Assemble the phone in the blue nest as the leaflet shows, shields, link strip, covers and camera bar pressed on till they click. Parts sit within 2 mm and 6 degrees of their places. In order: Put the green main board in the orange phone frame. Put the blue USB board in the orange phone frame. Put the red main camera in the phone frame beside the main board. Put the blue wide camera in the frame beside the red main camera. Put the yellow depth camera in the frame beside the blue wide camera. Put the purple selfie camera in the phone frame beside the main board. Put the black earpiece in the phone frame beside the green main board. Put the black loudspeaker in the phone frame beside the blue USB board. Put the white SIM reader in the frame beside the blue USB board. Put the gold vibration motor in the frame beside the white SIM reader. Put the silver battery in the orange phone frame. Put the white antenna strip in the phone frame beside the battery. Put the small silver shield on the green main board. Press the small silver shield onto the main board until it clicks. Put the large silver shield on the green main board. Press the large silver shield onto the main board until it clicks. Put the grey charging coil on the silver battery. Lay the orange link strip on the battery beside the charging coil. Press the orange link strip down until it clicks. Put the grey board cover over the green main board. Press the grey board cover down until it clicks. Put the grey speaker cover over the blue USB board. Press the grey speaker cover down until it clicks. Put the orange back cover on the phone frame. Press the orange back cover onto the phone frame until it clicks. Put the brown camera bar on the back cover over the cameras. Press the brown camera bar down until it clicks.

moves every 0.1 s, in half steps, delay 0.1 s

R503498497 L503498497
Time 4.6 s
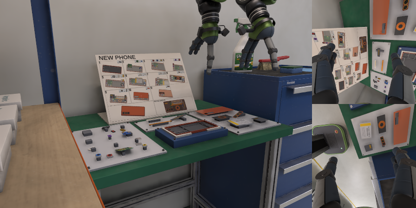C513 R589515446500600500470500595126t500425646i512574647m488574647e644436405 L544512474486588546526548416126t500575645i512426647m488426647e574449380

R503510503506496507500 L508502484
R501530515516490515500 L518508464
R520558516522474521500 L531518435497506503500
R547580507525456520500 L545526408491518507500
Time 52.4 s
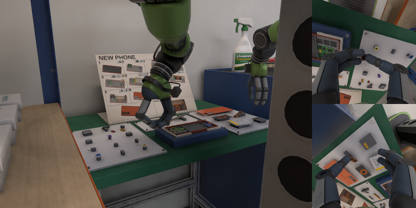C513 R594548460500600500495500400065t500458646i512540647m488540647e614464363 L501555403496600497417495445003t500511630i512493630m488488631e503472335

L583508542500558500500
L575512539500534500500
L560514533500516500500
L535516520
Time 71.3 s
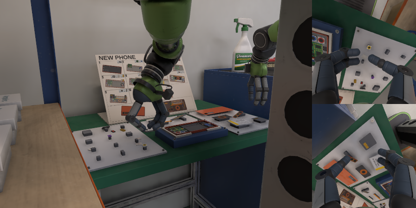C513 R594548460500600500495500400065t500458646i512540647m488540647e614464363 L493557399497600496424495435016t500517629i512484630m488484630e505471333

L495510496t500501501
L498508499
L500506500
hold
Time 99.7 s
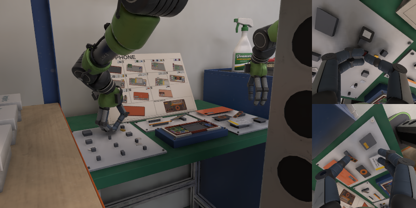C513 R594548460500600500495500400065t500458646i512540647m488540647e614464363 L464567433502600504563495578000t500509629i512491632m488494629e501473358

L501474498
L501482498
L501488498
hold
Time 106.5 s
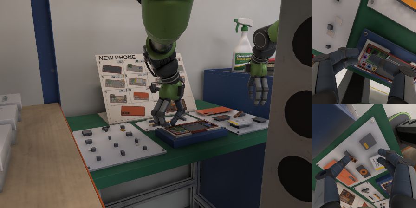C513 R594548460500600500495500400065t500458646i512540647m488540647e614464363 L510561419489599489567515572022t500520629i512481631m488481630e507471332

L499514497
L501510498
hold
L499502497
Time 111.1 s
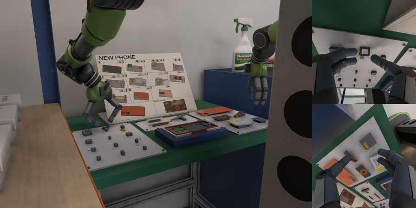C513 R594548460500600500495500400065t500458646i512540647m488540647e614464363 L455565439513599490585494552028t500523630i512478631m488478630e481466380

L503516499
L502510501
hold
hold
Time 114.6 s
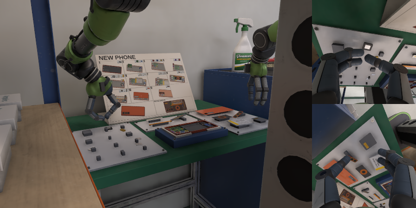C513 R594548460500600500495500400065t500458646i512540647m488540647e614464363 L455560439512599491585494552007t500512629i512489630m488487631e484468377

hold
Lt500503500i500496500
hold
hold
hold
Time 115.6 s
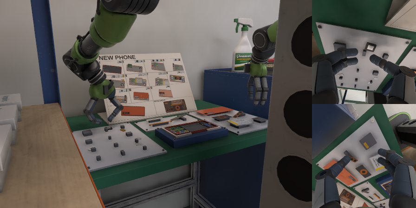C513 R594548460500600500495500400065t500458646i512540647m488540647e614464363 L455563437499599490585507552023t500520629i512480630m488481630e490470372

L502522488i500500501
L500518496
L499514497
hold
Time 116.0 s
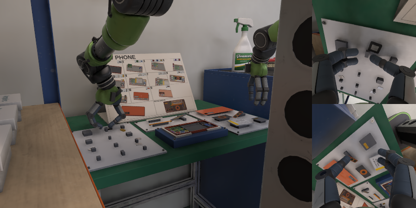C513 R595548460500600500495500400065t500458646i512540647m488540647e614464363 L455567434482598489583521551024t500521629i512480631m488480630e495471368

L501504498
L502500501
L501498503
L498498506
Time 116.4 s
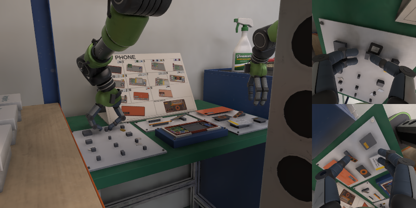C513 R594548460500600500495500400065t500458646i512540647m488540647e614464363 L455568434482598489583521551024t500521629i512480631m488480630e494471369

L495498509
L495500509
L495500509
L497500507
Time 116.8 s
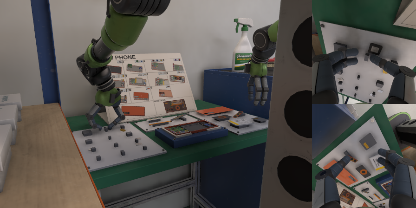C513 R594548460500600500495500400065t500458646i512540647m488540647e614464363 L454568436482598489583521551024t500521630i512480631m488480630e493471370

L496498509
hold
hold
L500494500
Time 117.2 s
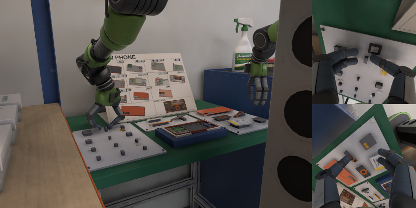C513 R594548460500600500495500400065t500458646i512540647m488540647e614464363 L453568437482598489583521551024t500521629i512480631m488480630e492470372

L501488498
L501476498
L501466498
L501462498
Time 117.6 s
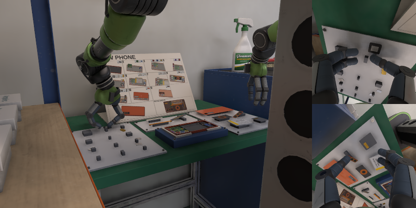C513 R594548460500600500495500400065t500458646i512540647m488540647e614464363 L453567438482598489583521551024t500521630i512480631m488480630e493471371

L501466498
L501476498
L501484498
hold
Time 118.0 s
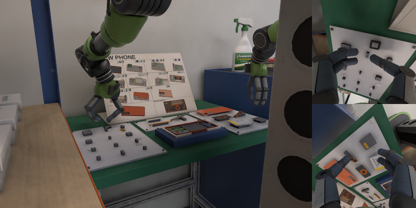C513 R594548460500600500495500400065t500458646i512540647m488540647e614464363 L453561438482598489583521551024t500521630i512480631m488480630e494471369

hold
hold
hold
L502494505505502493500t500502500i500498500m500498500
L502492511509504486500
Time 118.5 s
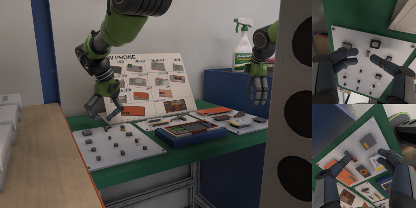C513 R594548460500600500495500400065t500458646i512540647m488540647e614464363 L453560438482598489583521551024t500521630i512480631m488480630e495471369

L502490518515506478500
L500492517517506472500
L501494513517506472500
L502496511515504476500
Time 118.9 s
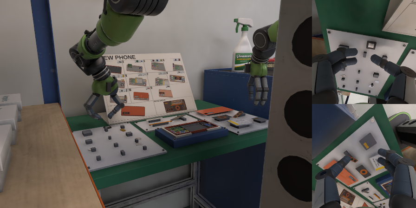C513 R594548460500600500495500400065t500458646i512540647m488540647e614464363 L454559440492600495586509550028t500523630i512478631m488478630e492471370

L501500513511504483500
L503502514509502486500
L502506511
L504512506
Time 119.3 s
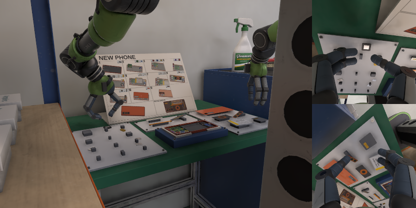C513 R594548460500600500495500400065t500458646i512540647m488540647e614464363 L454559443504600503588495548028t500523630i512478631m488478630e488469373

L502512501
L502508501
hold
hold
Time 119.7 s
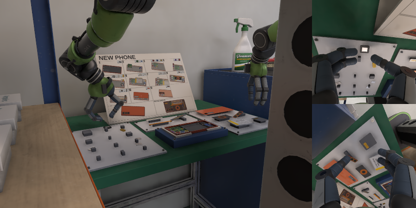C513 R594548460500600500495500400065t500458646i512540647m488540647e614464363 L455561444506600504587493548028t500523630i512478631m488478630e487469374

hold
L503518499
L504534500498500499500
L504542500
L504536500
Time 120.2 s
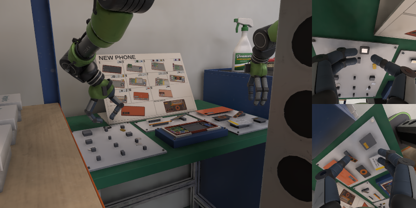C513 R594548460500600500495500400065t500458646i512540647m488540647e614464363 L455563444506600504587493548028t500523630i512478631m488478630e486468376

L503524499
L503516499
hold
L503504499
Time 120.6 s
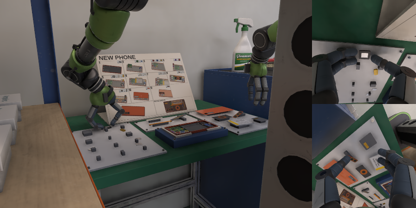C513 R594548460500600500495500400065t500458646i512540647m488540647e614464363 L455569444506600503587493548028t500523630i512478631m488478630e483467379

hold
hold
hold
Lt500495500i500505500m500505500
hold
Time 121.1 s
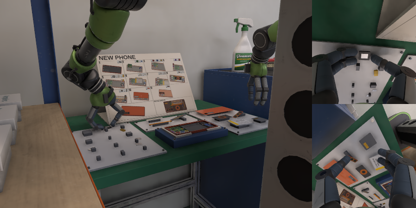C513 R594548460500600500495500400065t500458646i512540647m488540647e614464363 L455569444506600503587493548028t500523630i512479630m488478630e483467379

Lt500495500
L501500498t500495500i500504501m500504501
Lt500499499i500500501m500500501
Lt500498498i500501499m500501499
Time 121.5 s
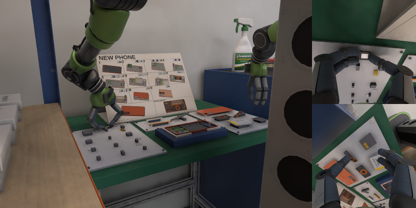C513 R594548460500600500495500400065t500458646i512540647m488540647e614464363 L455569444506600503587493548018t500517630i512483631m488483631e483467379

L501500498
L501494498t500498499i500502499m500502499
L501486498t500498500
L501478498
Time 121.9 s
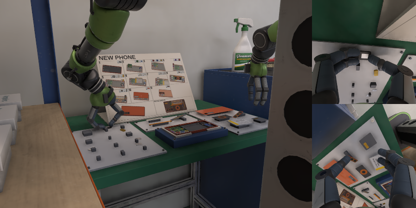C513 R594548460500600500495500400065t500458646i512540647m488540647e614464363 L455569444506600503587493548016t500517628i512484630m488483630e483467379

L501472498
L500466500
L501466498i500501500
L501472498
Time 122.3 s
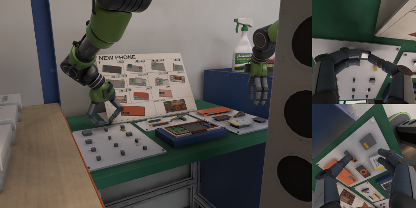C513 R594548460500600500495500400065t500458646i512540647m488540647e614464363 L455565444506600503587493548016t500517629i512484630m488484630e485468377

L501480498
hold
hold
hold
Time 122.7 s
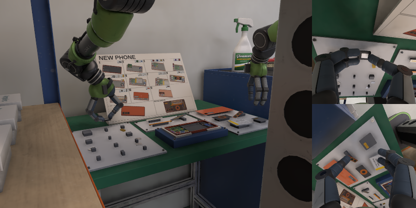C513 R594548460500600500495500400065t500458646i512540647m488540647e614464363 L455562444506600503587493548016t500517629i512484630m488484630e486469375

hold
L518484496
L540472491
L574464485
L601468480
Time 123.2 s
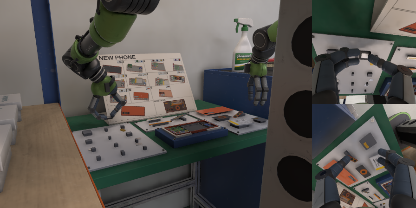C513 R594548460500600500495500400065t500458646i512540647m488540647e614464363 L458559443506600503587493548016t500517629i512484630m488484630e489470373

L629476476500502500500
L643486472
L652494471
L654498470
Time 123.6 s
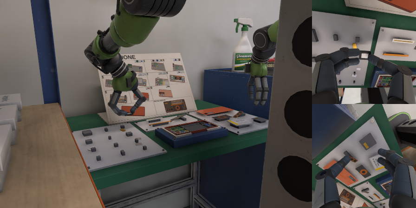C513 R594548460500600500495500400065t500458646i512540647m488540647e614464363 L479555439506600503588494547016t500516629i512484630m488484630e500473361

L655498468503502499500
L655498468
L655500468
L655500468501502498500
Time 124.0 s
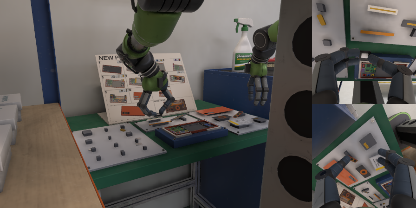C513 R594548460500600500495500400065t500458646i512540647m488540647e614464363 L504555435505600503588494547016t500516629i512484630m488484630e507473347

L654500470
L652502471
L638506473
L622508475
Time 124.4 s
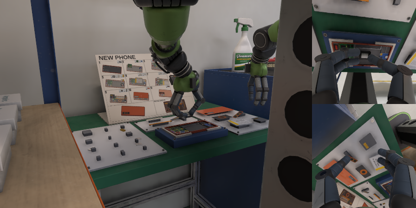C513 R594548460500600500495500400065t500458646i512540647m488540647e614464363 L529555430505600503589494546016t500516629i512484630m488484630e505473339

L597512481
L572514484
L543518493
L522518498
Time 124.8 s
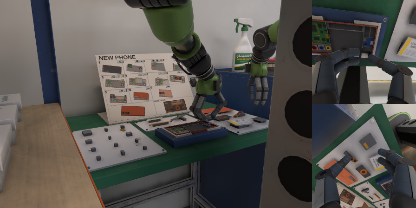C513 R594548460500600500495500400065t500458646i512540647m488540647e614464363 L545557427505600503589494546016t500516629i512484630m488484630e502472340

L508514501
L502508501
hold
L500502500
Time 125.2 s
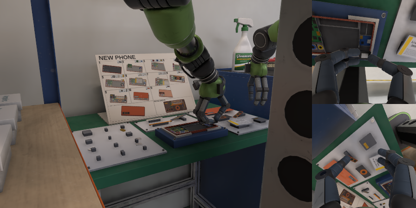C513 R594548460500600500495500400065t500458646i512540647m488540647e614464363 L547560427506600503588493546016t500516629i512484630m488484630e502473341

hold
hold
L501500498
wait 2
L497504501
L497510503
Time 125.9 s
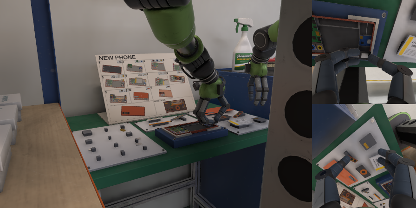C513 R594548460500600500495500400065t500458646i512540647m488540647e614464363 L547560427506600503589493546016t500516629i512484630m488484630e502473341

L497512503
L499512502
L500508500
L500506500
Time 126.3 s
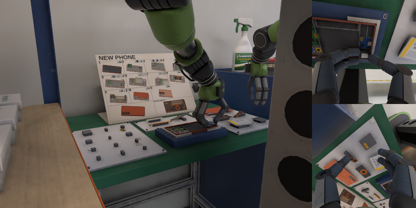C513 R594548460500600500495500400065t500458646i512540647m488540647e614464363 L546562427506600503588493546016t500516629i512484630m488484630e502473342

hold
hold
hold
Li500501500
Lt500499500m500501500
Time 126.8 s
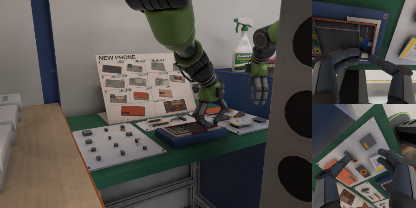C513 R594548460500600500495500400065t500458646i512540647m488540647e614464363 L546562427506600503588493546016t500516629i512484630m488484630e502473343

Lt500501500i500499500m500499500
Lt500503500i500497500m500498500
Lt500504500i500496500m500496500
Lt500505500i500495500m500495500
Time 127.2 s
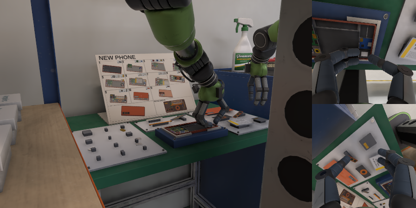C513 R594548460500600500495500400065t500458646i512540647m488540647e614464363 L546562427506600503588493546019t500518629i512482631m488483630e502473343

Lt500504500
hold
hold
L501496498
L501490498
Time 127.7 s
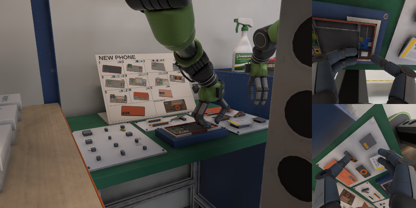C513 R594548460500600500495500400065t500458646i512540647m488540647e614464363 L546562427506600503588493546027t500523629i512478631m488478630e502473343

L501482498
L500476500
L500474500
L498476499
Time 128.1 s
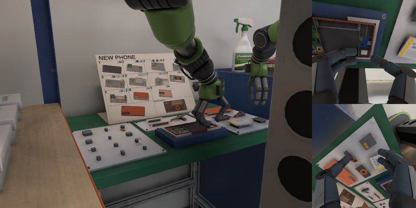C513 R594548460500600500495500400065t500458646i512540647m488540647e614464363 L546560427506600503589493546028t500523629i512478631m488478630e502473342

L499480497
hold
L500492500
hold
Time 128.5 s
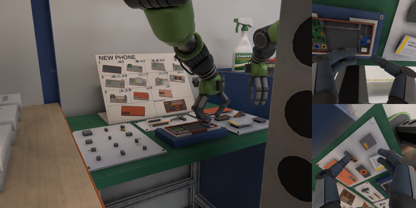C513 R594548460500600500495500400065t500458646i512540647m488540647e614464363 L546557427506600503589493546028t500523629i512478631m488478630e502473340

hold
hold
L479500492
L455502483t500498500i500502500m500501500
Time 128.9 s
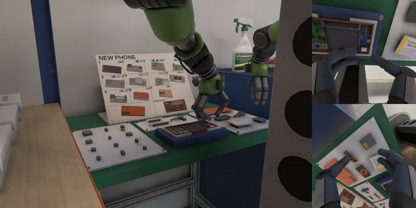C513 R594548460500600500495500400065t500458646i512540647m488540647e614464363 L546556427506600503589493546028t500523629i512478631m488478630e502473340

L421502471499496502500m500502500
L395502461496492505500m500501500
L374502455491484507500m500501500
L363502451485476511500
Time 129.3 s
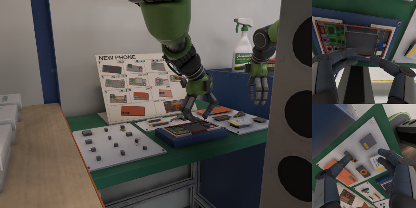C513 R594548460500600500495500400065t500458646i512540647m488540647e614464363 L533557423505600502587495548024t500521629i512480631m488479630e502472335

L355502448481468516500
L353500449480464520500
L353500447478460524500
L353500449478460526500
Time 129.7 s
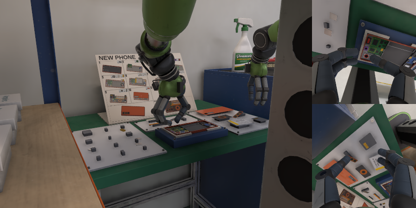C513 R594548460500600500495500400065t500458646i512540647m488540647e614464363 L509557415498600493578506563024t500521629i512480630m488480630e509470328

L351500446478460526500
L349500448480464525500
L349500448485470522500
L351502446489476519500
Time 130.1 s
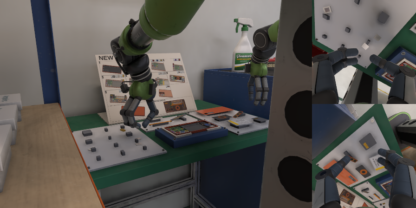C513 R594548460500600500495500400065t500458646i512540647m488540647e614464363 L485557406489597480561523576024t500521629i512480630m488480630e516470330

L363504451493484514500
L379504457
L404506464
L428508475497500503500
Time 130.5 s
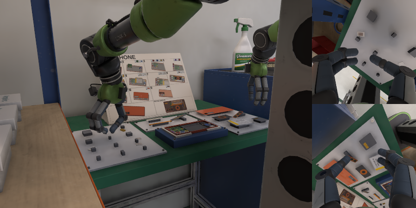C513 R594548460500600500495500400065t500458646i512540647m488540647e614464363 L463558398485596476552529581024t500521629i512480630m488480630e519471338

L455512483
L476512491
L492512493
L497508497
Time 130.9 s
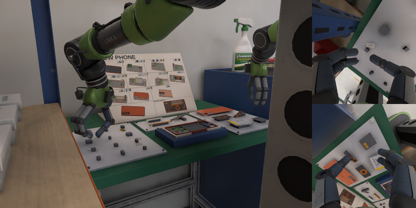C513 R594548460500600500495500400065t500458646i512540647m488540647e614464363 L456560395484595475552530580024t500521629i512480630m488480630e517472343

hold
hold
hold
L502504501500484500500
L504508500500470500500
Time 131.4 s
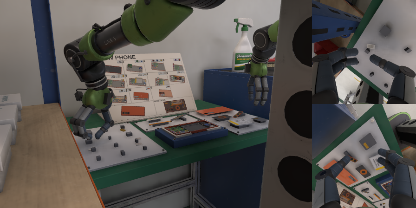C513 R594548460500600500495500400065t500458646i512540647m488540647e614464363 L456561395484595474552530580024t500521629i512480630m488480630e517472343

L506512500499460502500
L506514500499456502500
L506514500500454500500
L506514500502454501500
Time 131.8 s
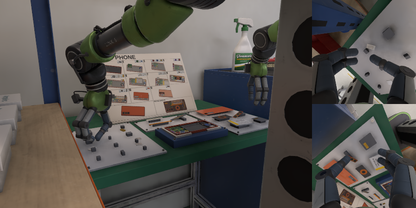C513 R594548460500600500495500400065t500458646i512540647m488540647e614464363 L456562395488595471536531588024t500521629i512480630m488480630e517472343

L506512500502454501500
L508514501500458500500
L506516500500470500500
L504518500
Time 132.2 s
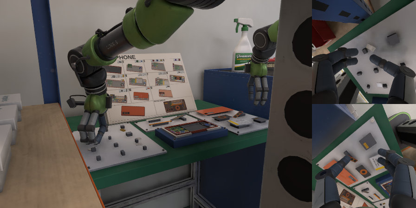C513 R594548460500600500495500400065t500458646i512540647m488540647e614464363 L457565395496595470512531594024t500521629i512480630m488480630e517472343

L503516499
L500512500
hold
Lt500501501
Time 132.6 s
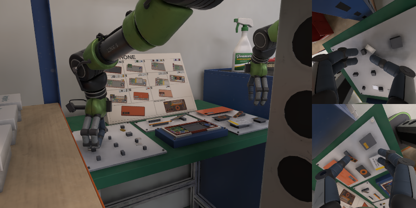C513 R594548460500600500495500400065t500458646i512540647m488540647e614464363 L458567395498595469505531595023t500520629i512480630m488480630e516472343

L499502497
L497502497
L495502496t500502502
L493502495
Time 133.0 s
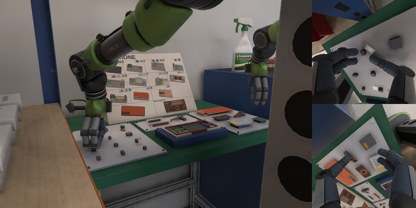C513 R594548460500600500495500400065t500458646i512540647m488540647e614464363 L458567395498595470505531595023t500520628i512480630m488480630e516472343

L492502493t500503502
L492502493
Lt500504502
hold
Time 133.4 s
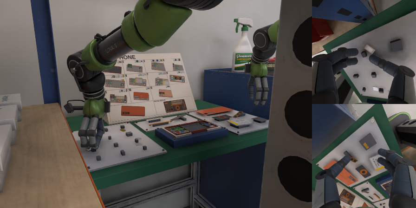C513 R594548460500600500495500400065t500458646i512540647m488540647e614464363 L457567395498595470505530595023t500519629i512480630m488480630e516472344

L499498497
L499492497t500504503
L499480497
L500468500t500503502
